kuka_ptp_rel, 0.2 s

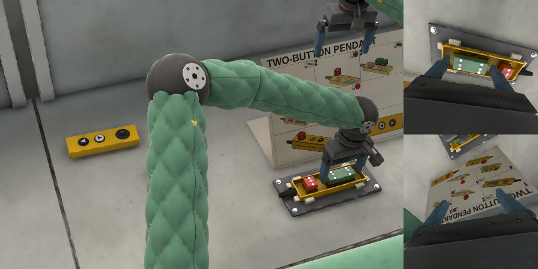R joints 111 43 -89 88 -75 106 -132, 822 -254 314, 0 0 -100, 0 100 0, 110. L joints 120 -2 -119 96 121 -61 93, 653 -252 47, 0 0 -100, -19 98 0, 92. Torso joints 479. Camera -265 303 1222, 68 -14 -72, -16 -99 3

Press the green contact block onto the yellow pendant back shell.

L: GRIP(95.0)
